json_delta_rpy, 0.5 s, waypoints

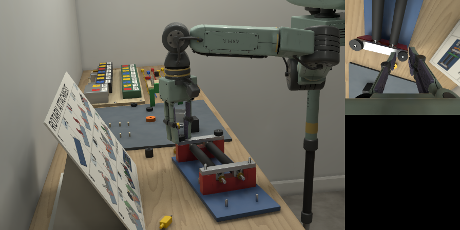R 726 225 87, 0 0 -100, 97 22 0, 31. Base. Camera 1058 1336 483, -26 -92 -29, -96 29 -5

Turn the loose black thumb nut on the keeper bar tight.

{"arm": {"position": {"x": -0.1, "y": 0.2, "z": -0.4}, "rotation": {"roll": 0.1, "pitch": 0.0, "yaw": 43.1}, "grip": 0.10}}
